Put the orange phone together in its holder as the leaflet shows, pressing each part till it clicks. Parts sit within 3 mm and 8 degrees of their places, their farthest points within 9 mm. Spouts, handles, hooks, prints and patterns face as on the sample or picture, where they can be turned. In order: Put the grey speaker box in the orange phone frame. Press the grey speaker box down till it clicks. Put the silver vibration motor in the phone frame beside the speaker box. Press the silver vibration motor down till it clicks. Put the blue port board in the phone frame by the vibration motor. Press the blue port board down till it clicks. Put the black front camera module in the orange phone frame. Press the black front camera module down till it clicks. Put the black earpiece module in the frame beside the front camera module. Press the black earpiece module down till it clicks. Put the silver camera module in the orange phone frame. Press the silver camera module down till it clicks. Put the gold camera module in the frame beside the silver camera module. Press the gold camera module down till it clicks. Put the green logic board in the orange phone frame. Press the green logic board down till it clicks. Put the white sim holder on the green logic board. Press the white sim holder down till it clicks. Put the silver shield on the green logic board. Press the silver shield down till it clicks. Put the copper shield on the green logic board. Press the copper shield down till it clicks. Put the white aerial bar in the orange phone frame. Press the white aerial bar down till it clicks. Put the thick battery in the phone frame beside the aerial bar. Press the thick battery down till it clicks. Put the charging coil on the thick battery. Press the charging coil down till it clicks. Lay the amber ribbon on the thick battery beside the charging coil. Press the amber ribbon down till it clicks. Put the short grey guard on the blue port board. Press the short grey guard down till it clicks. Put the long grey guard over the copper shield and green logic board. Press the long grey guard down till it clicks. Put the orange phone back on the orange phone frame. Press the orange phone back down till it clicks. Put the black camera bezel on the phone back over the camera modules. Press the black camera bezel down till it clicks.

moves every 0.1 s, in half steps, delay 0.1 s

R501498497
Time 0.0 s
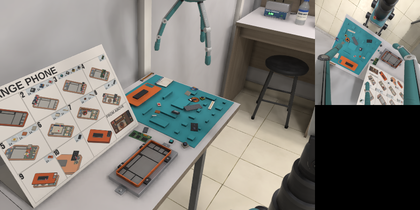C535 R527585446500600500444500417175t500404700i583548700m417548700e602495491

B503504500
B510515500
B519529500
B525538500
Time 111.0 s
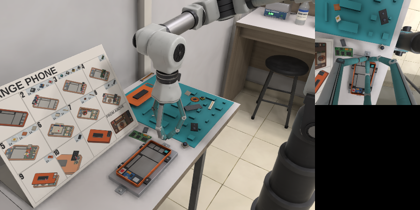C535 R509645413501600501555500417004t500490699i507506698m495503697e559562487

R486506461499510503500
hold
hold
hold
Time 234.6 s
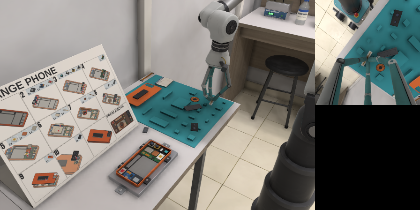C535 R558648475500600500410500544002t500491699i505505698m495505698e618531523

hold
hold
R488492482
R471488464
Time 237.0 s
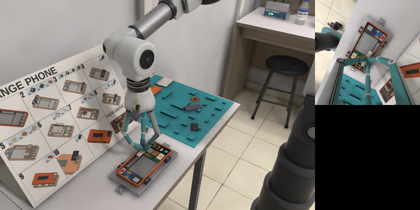C535 R492645401505600498419505558002t500491699i505505698m495505698e541544470

R475504466
hold
hold
hold
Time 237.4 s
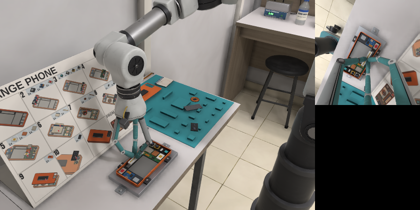C535 R487646395505600497420505559002t500491699i505505698m495505698e538546463

hold
R500512500499500498500
R498522501498500497500
R498524501
R499516498
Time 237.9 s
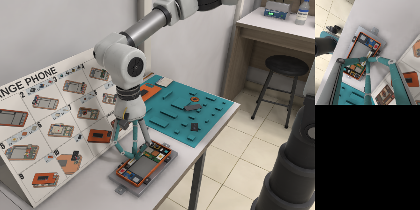C535 R487648396505600497420506559002t500491699i505505698m495505698e538547462

R501508497499500498500
hold
hold
hold
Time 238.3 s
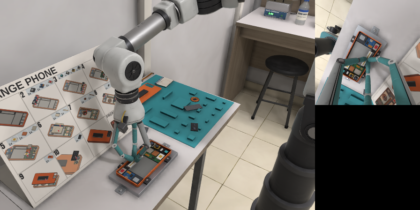C535 R487650396506600496420508559002t500491699i505505698m495505698e538549462

hold
Rt500504498i497497498m503496498
Rt500499500i503500500m497500500
Rt500496500i506502501m493502501
Rt500495501i506502502
hold
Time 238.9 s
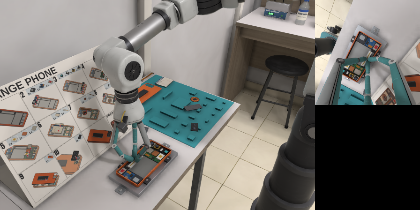C535 R487650396507600496420508559006t500490699i507505698m493505698e538549462

Rt500499500i503502501m497502501
R500494500i503502501
R502486499i503503501m497502502
R501476497
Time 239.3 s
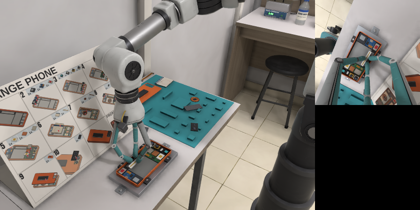C535 R487650395507600496420508559013t500487699i511505699m489506699e538549462

R501468497
R501472497i499499500m501500500
R501480497m502499499
hold
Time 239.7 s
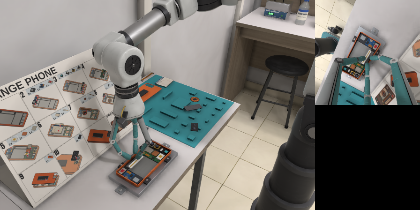C535 R487646396506600496420508559016t500487699i513508700m487507701e538547463

hold
hold
hold
R502498499
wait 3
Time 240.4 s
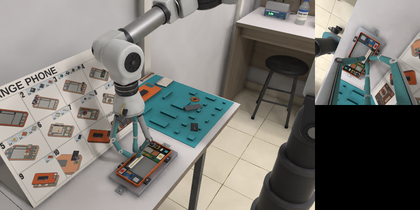C535 R487645396507600496420508559014t500487699i512507700m488507700e538546463

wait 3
R512498489502500503500
R523498480505500507500
R532498473507500510500
R532502473508500512500
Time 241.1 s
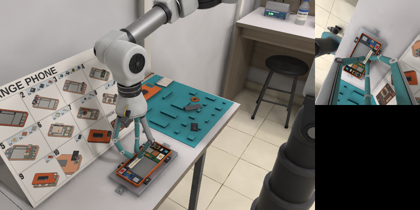C535 R488645395505600496420506559014t500487699i512507700m488507700e538545463

R524520479
R514536488
R505536494
R502524496
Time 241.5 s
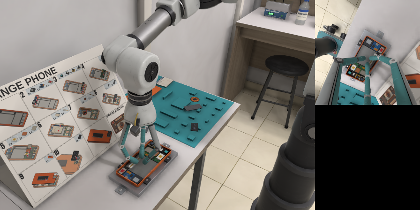C535 R492648392500600500420500559014t500487699i512507700m488507700e538545462

R499508498
R497502502
R493500505
R493498505
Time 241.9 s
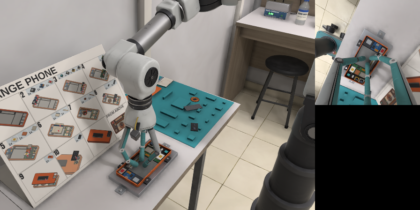C535 R492650392500600500419500559014t500487699i512507700m488507700e538547461

R493498505
R493498505
R492498506m500501500
R492498506i500502500
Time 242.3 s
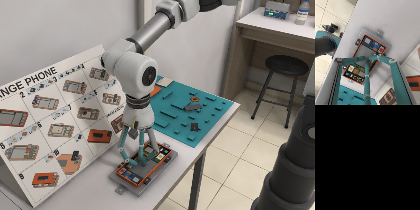C535 R491650393500600500419500559013t500487699i512505700m488505699e538547462

R493500505i500503500m500503500
R495500503i500504500
R502494499
R504486495i500501500
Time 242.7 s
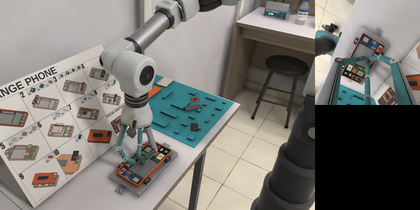C535 R490650394500600500420500559014t500487699i511506699m489506699e538547462

hold
hold
hold
Ri500499500
